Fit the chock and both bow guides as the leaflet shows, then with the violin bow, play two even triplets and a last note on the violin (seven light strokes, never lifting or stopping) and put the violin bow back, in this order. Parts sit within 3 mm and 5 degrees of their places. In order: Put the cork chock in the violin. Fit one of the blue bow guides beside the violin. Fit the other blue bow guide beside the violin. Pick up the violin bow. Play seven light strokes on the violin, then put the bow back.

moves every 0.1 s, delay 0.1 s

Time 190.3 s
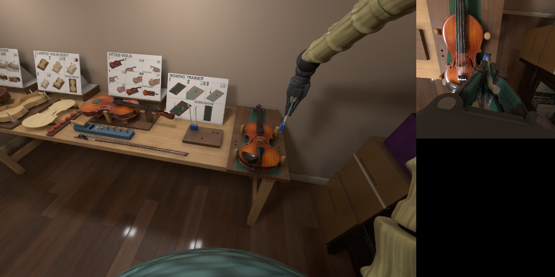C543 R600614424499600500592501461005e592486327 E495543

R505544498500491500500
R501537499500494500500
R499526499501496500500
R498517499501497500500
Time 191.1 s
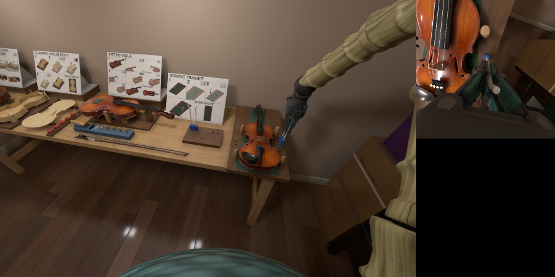C543 R604638422500600500598500478005e599498334 E495543

R499500499
R499501497
R499502495
R499501494
R499501494
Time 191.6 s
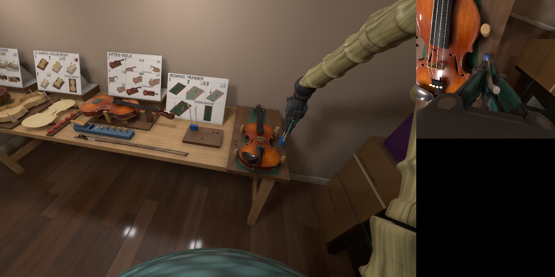C543 R604638421500600500598500478005e599498334 E495543

R499502494
R499502495
R499501495
R499501495
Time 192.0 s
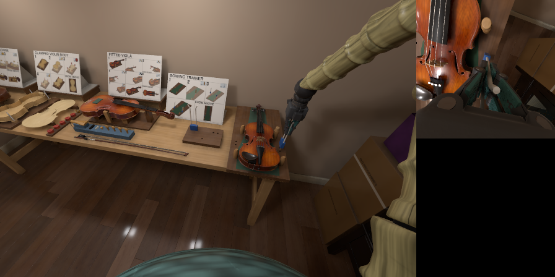C543 R603639419500600500598500478005e599497333 E495543

R499502497
R499503499
R500503500
R500502500
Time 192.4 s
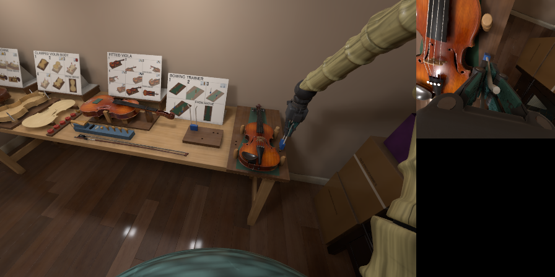C543 R603640418500600500598500478005e599497334 E495543

R500502499
R499502499
hold
R499502500
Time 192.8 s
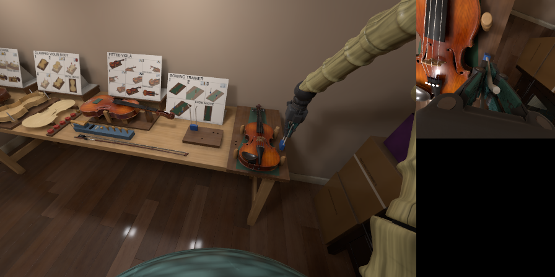C543 R603642418500600500598500478005e599498334 E495543

R500503500
R500505499
R499505499
R499505500
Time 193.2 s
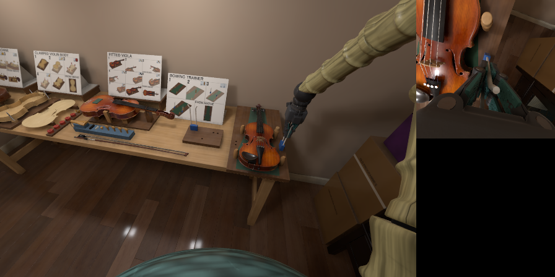C543 R603643418500600500598500478005e599498335 E495543

R499504500
R500504499
R500504499
R500503499
